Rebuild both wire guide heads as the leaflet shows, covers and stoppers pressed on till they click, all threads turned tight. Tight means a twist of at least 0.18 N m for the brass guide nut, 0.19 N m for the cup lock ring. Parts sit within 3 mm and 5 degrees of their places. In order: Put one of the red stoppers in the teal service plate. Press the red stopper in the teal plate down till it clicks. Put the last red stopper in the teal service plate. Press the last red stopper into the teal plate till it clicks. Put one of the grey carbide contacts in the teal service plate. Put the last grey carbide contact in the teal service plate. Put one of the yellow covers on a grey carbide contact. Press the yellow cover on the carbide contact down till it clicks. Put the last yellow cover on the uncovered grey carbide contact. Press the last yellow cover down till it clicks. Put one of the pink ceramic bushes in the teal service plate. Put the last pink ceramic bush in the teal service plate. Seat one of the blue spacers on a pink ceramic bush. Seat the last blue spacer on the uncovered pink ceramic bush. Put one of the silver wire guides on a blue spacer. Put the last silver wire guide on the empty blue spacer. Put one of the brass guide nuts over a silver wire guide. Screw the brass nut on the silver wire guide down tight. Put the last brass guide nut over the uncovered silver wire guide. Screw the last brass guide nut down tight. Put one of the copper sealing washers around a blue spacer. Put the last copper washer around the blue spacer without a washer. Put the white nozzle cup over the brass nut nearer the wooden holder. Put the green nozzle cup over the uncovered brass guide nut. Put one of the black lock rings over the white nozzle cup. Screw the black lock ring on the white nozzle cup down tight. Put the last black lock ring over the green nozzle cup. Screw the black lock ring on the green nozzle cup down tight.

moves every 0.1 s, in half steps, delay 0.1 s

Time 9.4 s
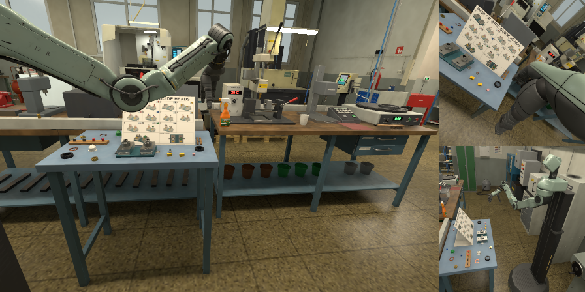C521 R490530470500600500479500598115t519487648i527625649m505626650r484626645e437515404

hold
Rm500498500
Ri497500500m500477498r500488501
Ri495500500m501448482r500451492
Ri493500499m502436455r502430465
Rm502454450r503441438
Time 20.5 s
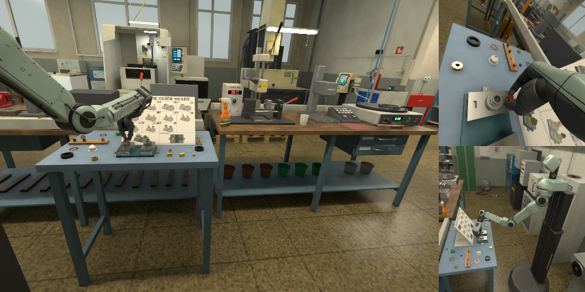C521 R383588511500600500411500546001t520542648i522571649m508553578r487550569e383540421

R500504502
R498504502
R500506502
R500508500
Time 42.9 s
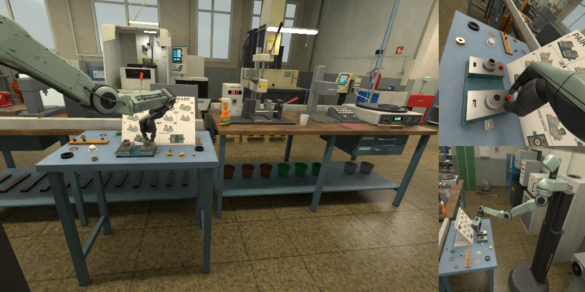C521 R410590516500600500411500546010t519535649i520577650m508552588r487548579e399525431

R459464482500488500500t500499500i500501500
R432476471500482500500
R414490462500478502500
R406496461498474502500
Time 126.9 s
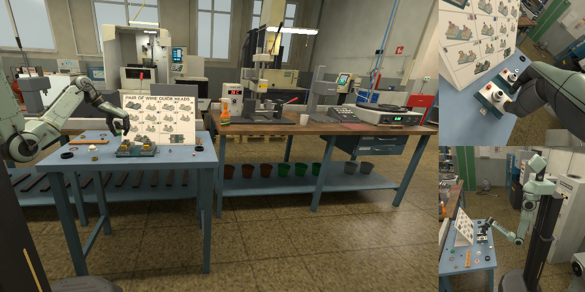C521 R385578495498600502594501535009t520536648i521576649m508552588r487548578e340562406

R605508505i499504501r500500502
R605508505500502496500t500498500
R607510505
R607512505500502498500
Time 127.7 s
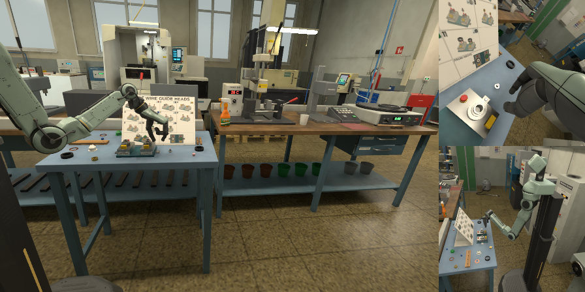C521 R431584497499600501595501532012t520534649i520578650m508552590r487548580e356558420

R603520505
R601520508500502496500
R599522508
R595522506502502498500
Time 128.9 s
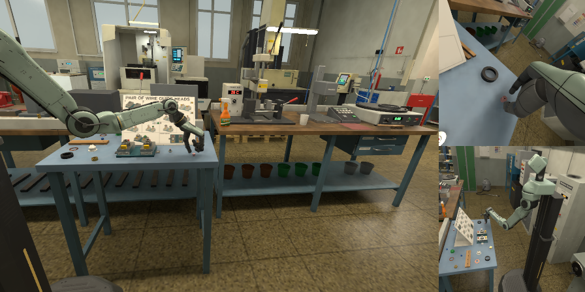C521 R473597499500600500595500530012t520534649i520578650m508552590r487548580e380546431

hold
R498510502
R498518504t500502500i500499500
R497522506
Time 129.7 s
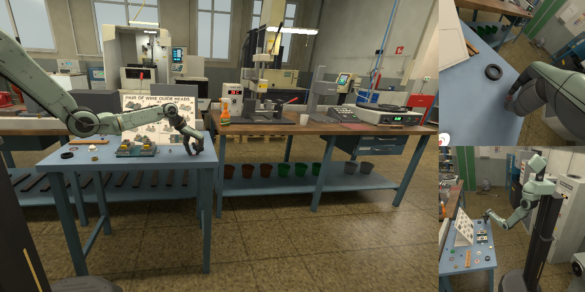C521 R473602501500600500595500530007t520538648i521575650m508552589r487549579e380546432

Rt500501500i500498500m501500500r500499500
Rt500506499i501494499m501500497r500500497
Rt500503500i501497500m500501500r500499500
Rt500504500i501496500m500500501r500500501
Rt499500500i500499500
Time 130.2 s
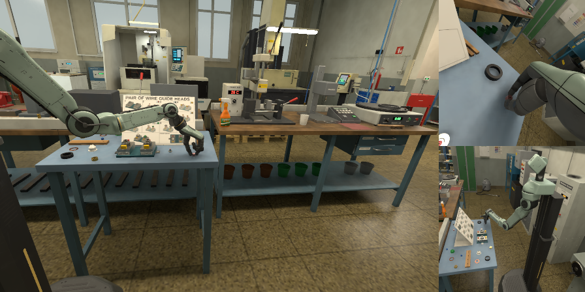C521 R473602501500600500595500530003t520540648i521572650m508552587r487548578e380546432

Rt500504498i500495498m500500498r500501498
Rt500505498m500500496r500500496
Rt501506499i501494499
Rt501506499i501495499m500500496r500500497
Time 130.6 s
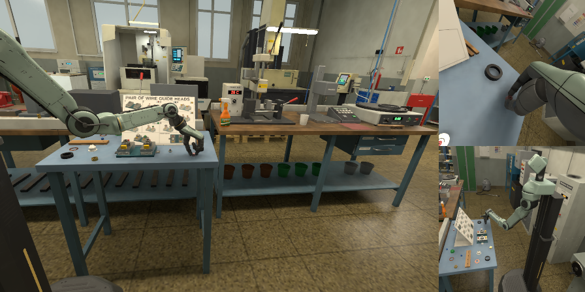C521 R473602501500600500595500530002t519541648i521571649m508553587r487549577e380546432

Rm500500496r500500497
Rm500500496r500500497
R500498500m500500496r500501497
R500490500
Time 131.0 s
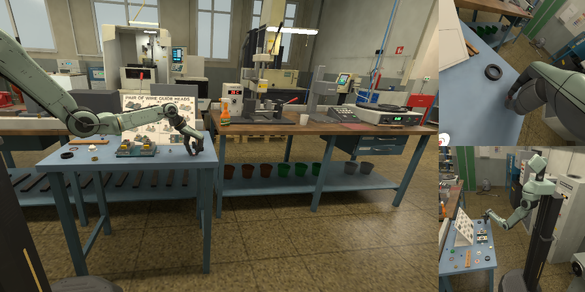C521 R473602501500600500595500530002t520541648i522571650m508553582r487548573e380546432

R498478500m500501497r500501497
R490462499
R476450501
R448452503r500501499
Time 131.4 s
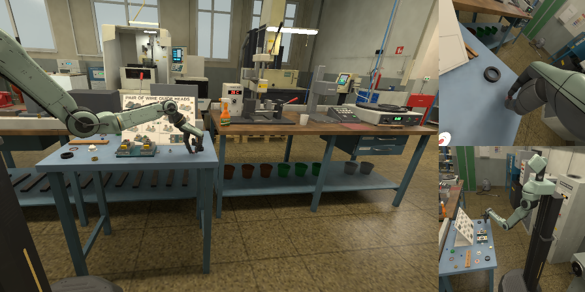C521 R472597501500600500595500530002t520541648i522571650m508554578r486550570e379547431

R422462506502500502500
R406472506504500502500
R404478504504500502500
R404482504504500504500
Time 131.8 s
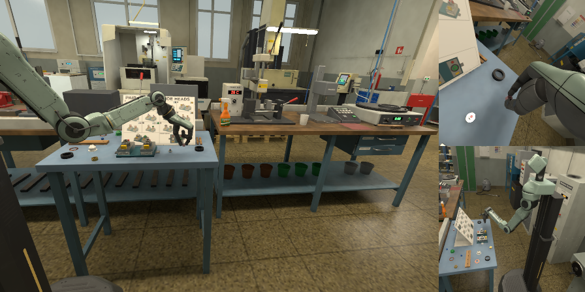C521 R460589502500600502595499530002t520541648i522571650m508554578r486551569e370552428

R402482506
R402480506502500504500
R402480506504500504500
R402482506504500504500
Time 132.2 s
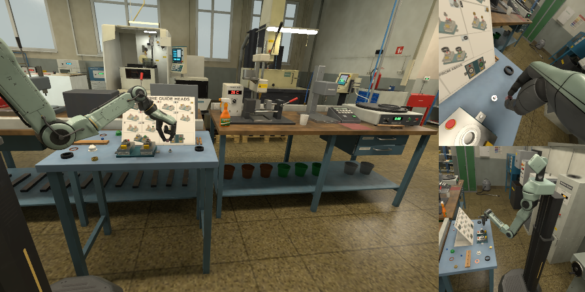C521 R436584503499600506595499530002t520541648i522571650m508554578r486551569e358557423

R408484506502500504500
R424492506502500504500
R442502504
R466512504
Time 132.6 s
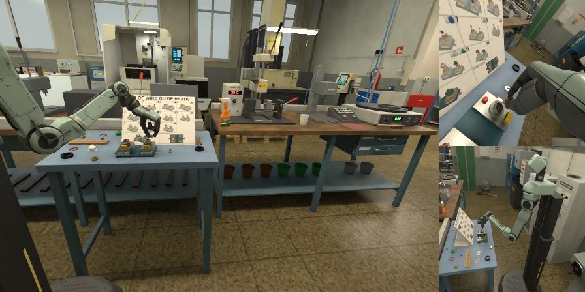C521 R416580504498600509596499530002t520541648i522571650m508554578r486551569e350559418

R488516503
R498512500
hold
hold
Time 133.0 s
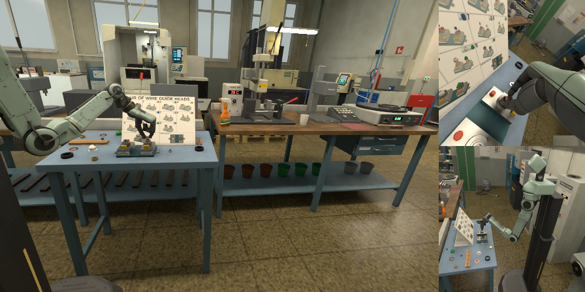C521 R412583505497600509595500530002t520541648i522571650m508554578r486551569e348560416

hold
Rt502506499
hold
hold
R498500502498500500500
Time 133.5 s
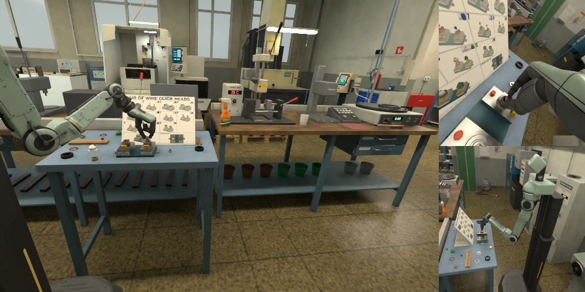C521 R412583505497600509595500530002t520541649i522571650m508554578r486551569e348560416

R496500504496500498500
R496502504496500498500
hold
R500502498498500500500
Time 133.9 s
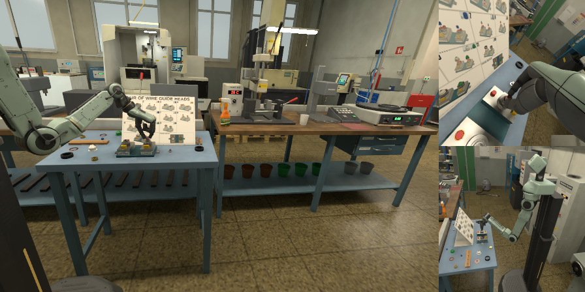C521 R411583505498600507595500530002t521541649i522571650m508554578r486551569e348559417

R500504496
R500504498
R500504500498500498500
R500502502492500497500
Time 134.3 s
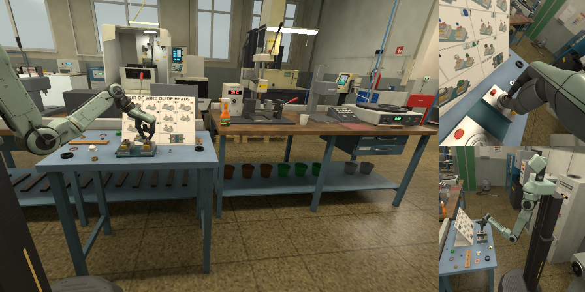C521 R411584505498600506595500530002t521541649i522571650m508554578r486551569e348560417

R498502504488500497500
R498504504490500497500
R498504504492500497500
R498502502494500497500
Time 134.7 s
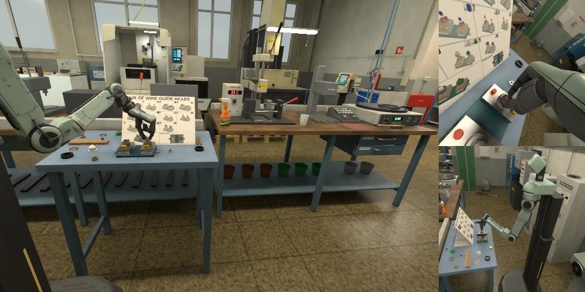C521 R411585505500600499596500530002t521541649i522571650m508554578r486551569e349559420

hold
hold
Rt500504499i500496499
Rt500501500i500499500
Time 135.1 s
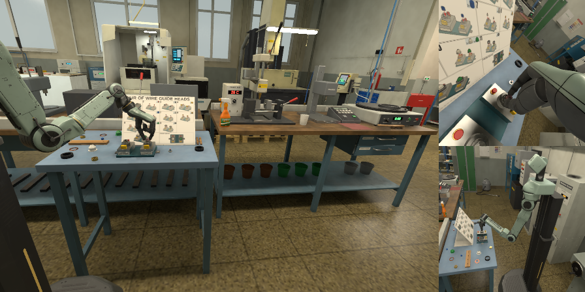C521 R411585505502600496596500530002t521542649i522571650m508554578r486551569e349559421

Rt500499500i500501500
hold
Rt500499500i500501500
Rt500499500
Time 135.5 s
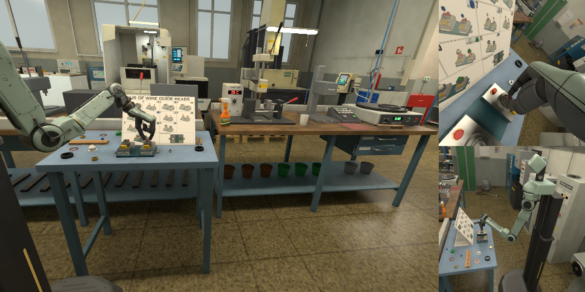C521 R411585505501600496595500530004t520540649i521573650m508554578r486551569e349559421

Rt501497500i500503500
Rt500494500i499505500m500500502r500499503
Rm500501504r500499506
Rt499497500m500499508r500499507
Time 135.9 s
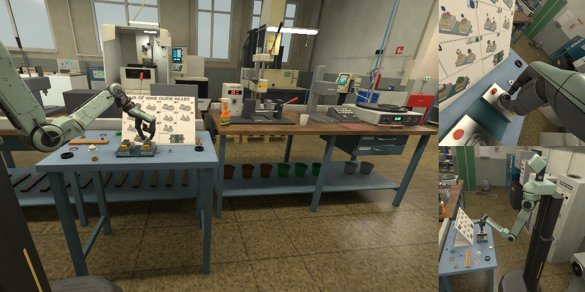C521 R411585505501600496595500530008t521537649i521576650m508554578r486550570e349559421

Rm500500505r500499506
Rr500499505
Rm499500503
Rm499500503
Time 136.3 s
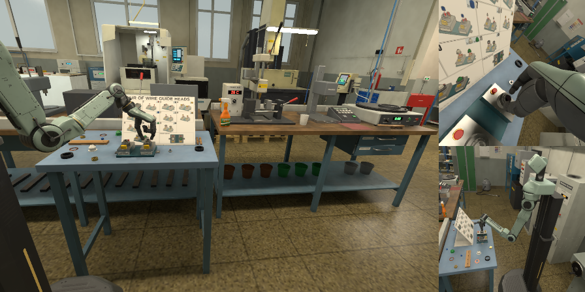C521 R411585505501600496596500530013t520534649i521578650m508554585r487549578e349559421

hold
Rm500500502
hold
hold
R500494500m500499501
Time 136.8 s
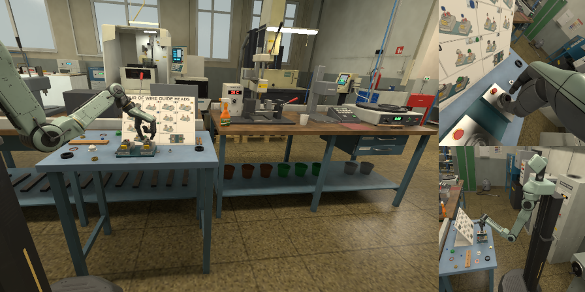C521 R411585505501600496596500530012t520534649i521578650m508553589r487548579e349559421

R500488500
R498486498500498500500
R492490497500496502500
R481496496500494502500
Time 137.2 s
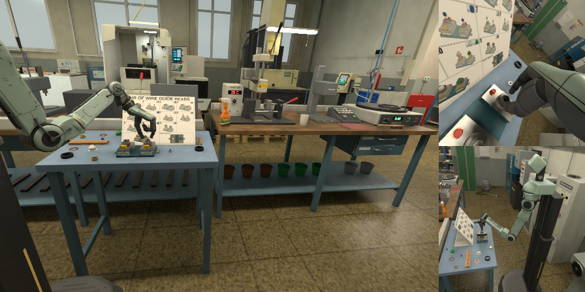C521 R411583505501600497595500531012t520534649i521578650m508552590r487548579e349558422

R475498495500490500500
R477498494500490500500
R483500496500494500500
hold
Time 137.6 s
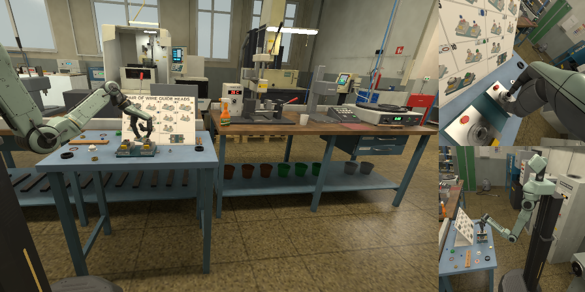C521 R406582504501600497593500537012t520534649i521578650m508552590r487548579e348559419

R498500500
hold
hold
B500500498
B500500495
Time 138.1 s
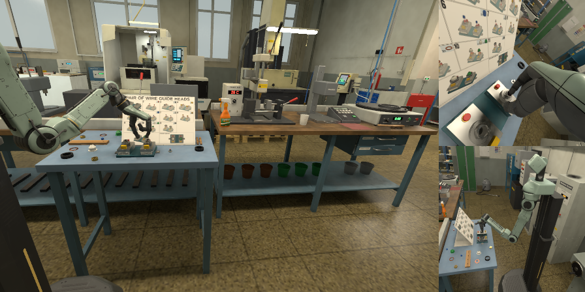C521 R405582504501600497593500537012t520534649i521578650m508552590r487548579e347559418

B500500491
B500500487
B500500482
B500500477
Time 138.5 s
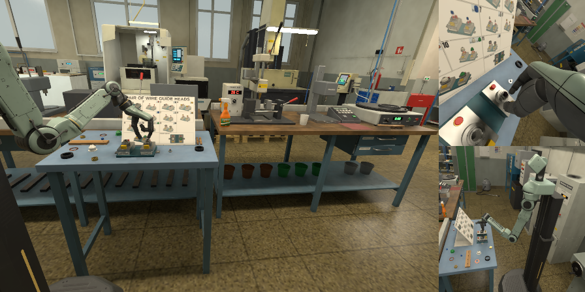C521 R409582502501600497594500535012t520534649i521578650m508552590r487548579e348559418

R502500500 B500500473
B500500469
B500500464
R500500498 B500500460
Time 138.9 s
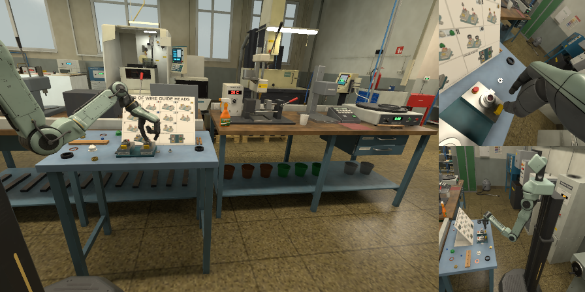C521 R420582495501600497597500526012t520534649i521578650m508552590r487548579e351559417

B500500457
B500500454
B500500450
B500500447
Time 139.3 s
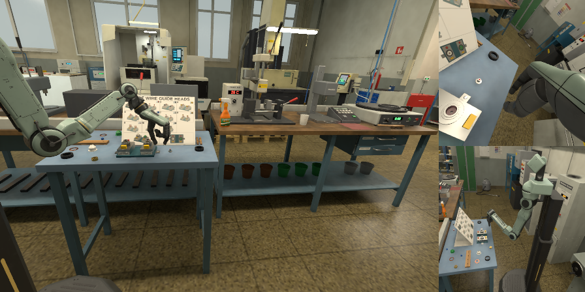C521 R434582485501600496599500514012t520534649i521578650m508552590r487548579e357559415

B500500444
R502500499 B500500442
B500500439
B500500436
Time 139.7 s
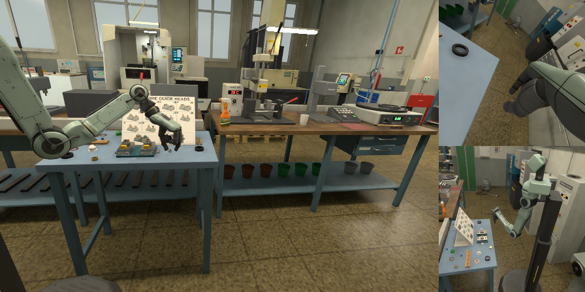C521 R453582465500600496600500495012t520534649i521578650m508552590r487548579e363559412

B500500434
B500500434
B500500432
B500500431
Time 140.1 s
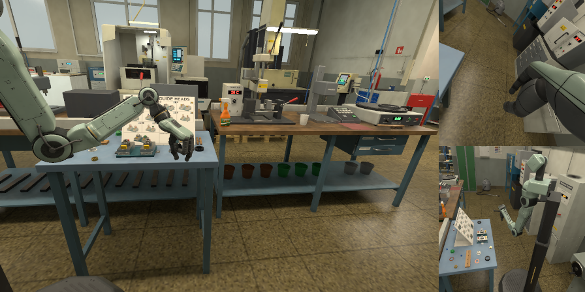C521 R469582440499600497597500475012t520534649i521578650m508552590r487548579e370559407

B500500431
B500500430
B500500429
B500500430
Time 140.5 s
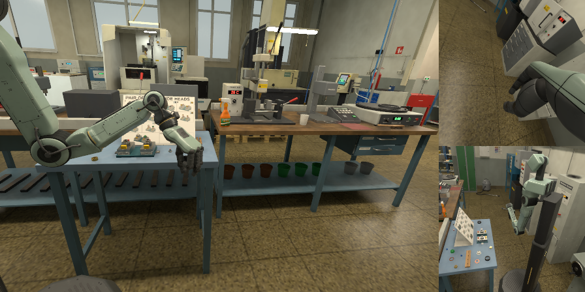C521 R479582411498600497589500454012t520534649i521578650m508552590r487548579e376559400

B500500431
B500500432
B500500432
B500500434
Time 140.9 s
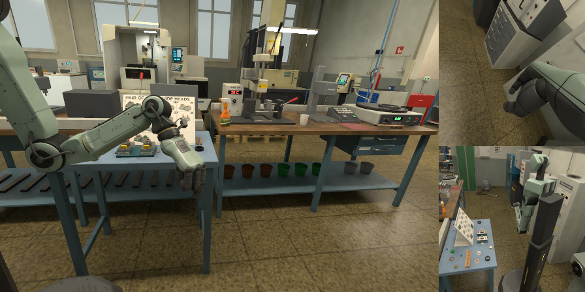C521 R484582381498600497577500436012t520534649i521578650m508552590r487548579e380559392

B500500436
B500500437
B500500440
B500500443
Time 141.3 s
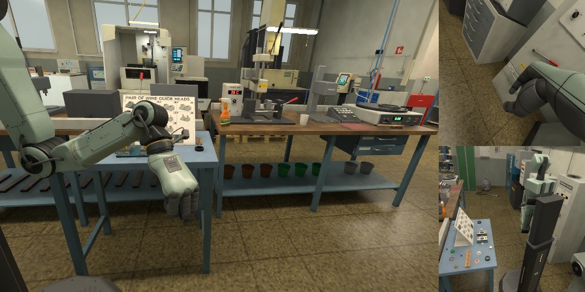C521 R482582353497600498563500422012t520534649i521578650m508552590r487548579e382559384

B500500445
B500500448
B500500452
R500500502 B500500455
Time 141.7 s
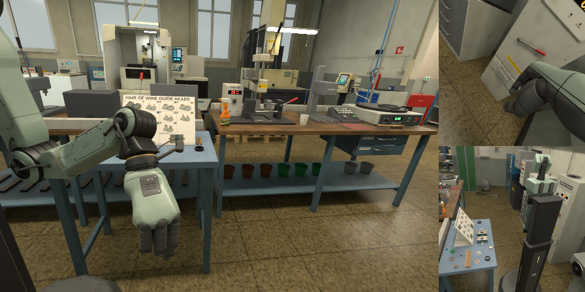C521 R477582332497600498551500414012t520534649i521578650m508552590r487548579e383559377

B500500459
B500500463
B500500467
B500500471
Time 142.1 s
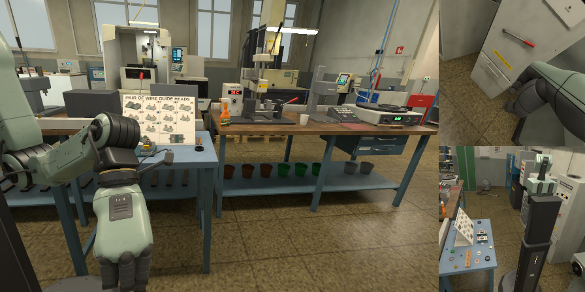C521 R469582314497600499538500408012t520534649i521578650m508552590r487548579e382559371

B500500475
B500500479
R500500502 B500500484
B500500488
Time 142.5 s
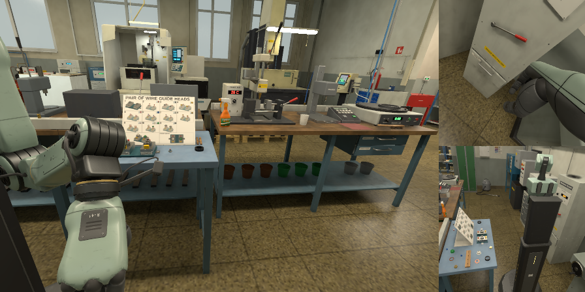C521 R464582304497600499532500405012t520534649i521578650m508552590r487548579e382559368

B500500493
hold
B503500500
B506500500
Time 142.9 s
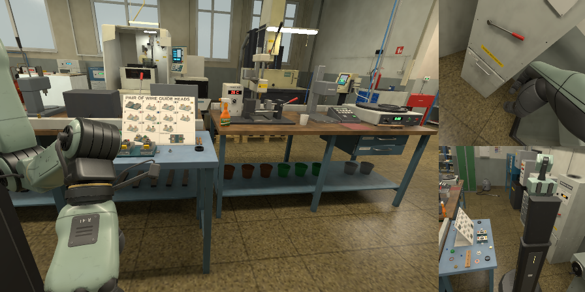C521 R463582302497600499530500405012t520534649i521578650m508552590r487548579e382559367

R502500502 B510500500
B515500501
B519500501
B523500500
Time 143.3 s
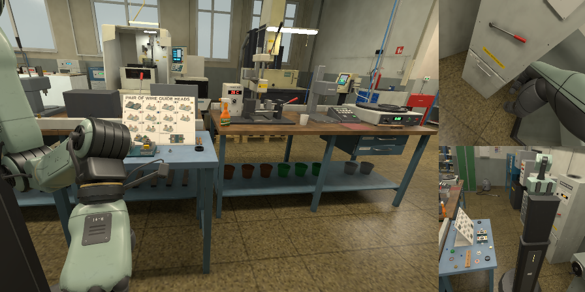C521 R468582303497600499530500405012t520534649i521578650m508552590r487548579e386559368

B527500500
B531500500
B534500500
B538500500
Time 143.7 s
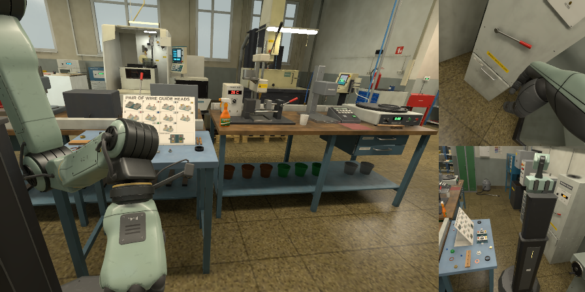C521 R479582304497600499530500405012t520534649i521578650m508552590r487548579e398559369

B541500500
B544500500
B547500500
B551500500
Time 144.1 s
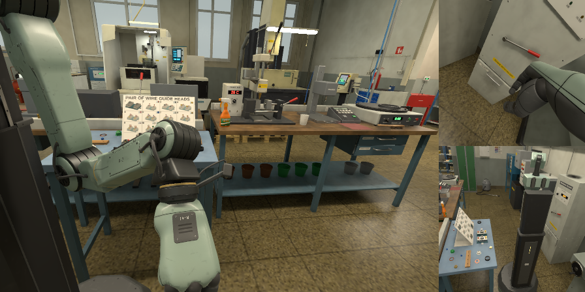C521 R499582306497600499530500405012t520534649i521578650m508552590r487548579e416559370

B553500500
B556500500
B558500499
B559500499
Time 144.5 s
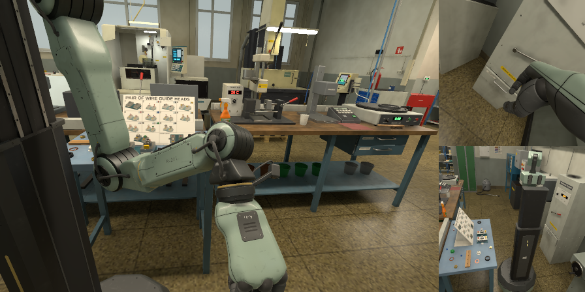C521 R523582308497600499530500405012t520534649i521578650m508552590r487548579e439559372

B561500500
B563500500
B565500500
B565500500
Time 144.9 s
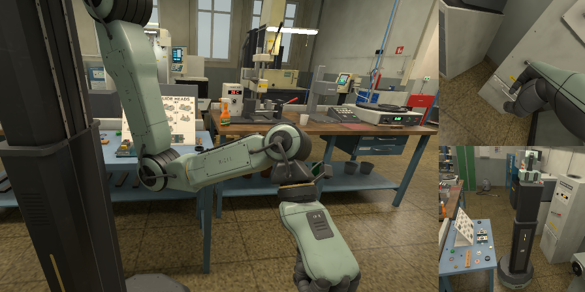C521 R550582310497600499530500405012t520534649i521578650m508552590r487548579e466559374

B566500500
B566500500
B567500500
B567500500
